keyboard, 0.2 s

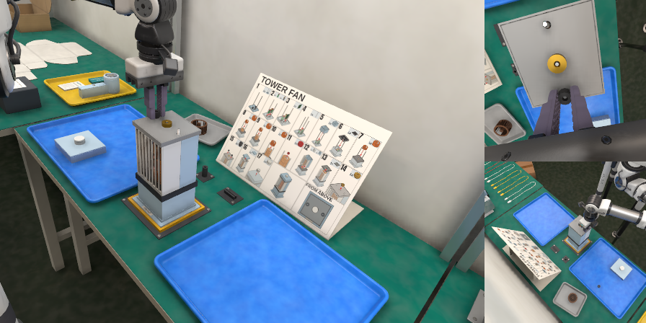R -147 357 693, 0 100 0, -71 1 -70, 15. Base. Camera 607, 7 56 83, 99 -13 0

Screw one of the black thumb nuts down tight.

> x15
